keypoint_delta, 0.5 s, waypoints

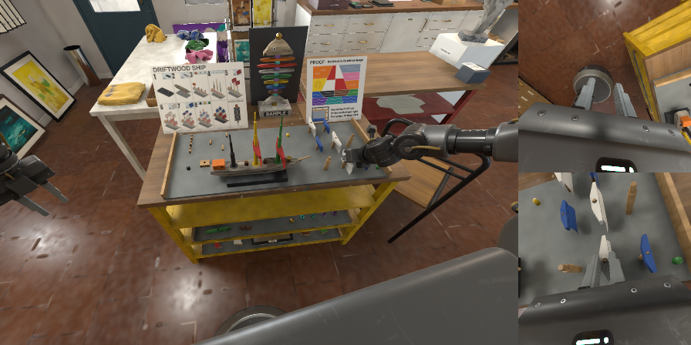R 352 578 568, -9 76 64, 99 0 13, 16. L -530 454 275, 12 99 -8, 55 0 84, 35. Base. Camera 1455, 0 76 65, 100 0 0

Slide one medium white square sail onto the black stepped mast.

R487372499516499502484499498 L500500501 B500500500
